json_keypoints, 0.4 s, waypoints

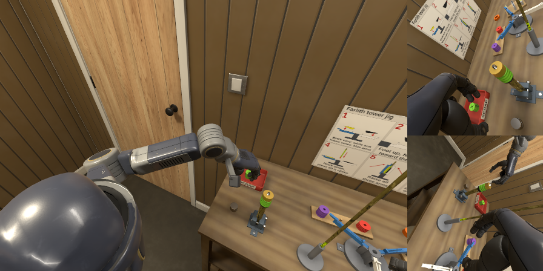R 418 -236 245, 39 -4 -92, 9 100 0, 44, tips 15 17 124, 23 76 125, 6 76 125, -10 40 66, -22 39 60. L 479 172 204, 11 8 -99, -79 62 -4, 45, tips 15 -16 124, 24 -77 126, 7 -77 125, -10 -41 65, -21 -39 59. Base. Camera 101 53 691, 62 47 -63, 60 -80 0
{"right": {"points": [371.9, -231.8, 355.8, 415.6, -268.0, 245.3, 421.1, -204.1, 245.1], "thumb": [14.8, 17.1, 124.0], "index": [23.2, 76.2, 125.4], "middle": [6.4, 76.3, 124.9], "ring": [-10.0, 39.8, 66.2], "little": [-21.6, 38.7, 59.6]}, "left": {"points": [466.3, 162.5, 323.2, 453.7, 191.9, 203.0, 505.0, 151.5, 205.5], "thumb": [15.2, -16.4, 124.2], "index": [23.9, -76.8, 125.7], "middle": [6.6, -76.6, 124.9], "ring": [-10.0, -40.7, 65.4], "little": [-21.1, -39.0, 59.4]}, "base": [0.0, 0.0, 0.000]}

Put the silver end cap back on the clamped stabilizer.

{"right": {"points": [372.4, -232.9, 355.3, 416.0, -269.2, 244.8, 421.6, -204.9, 244.7], "thumb": [14.7, 17.2, 124.0], "index": [23.2, 76.0, 125.4], "ring": [-10.1, 39.8, 66.3], "little": [-21.4, 38.7, 59.6]}, "left": {"points": [476.2, 181.6, 180.4, 444.0, 190.1, 60.5, 507.5, 172.8, 60.3], "thumb": [15.2, -17.4, 124.2], "index": [23.8, -75.8, 125.2], "ring": [-10.1, -40.6, 64.8], "little": [-21.6, -39.1, 59.7]}, "base": [0.0, -0.1, 0.000]}
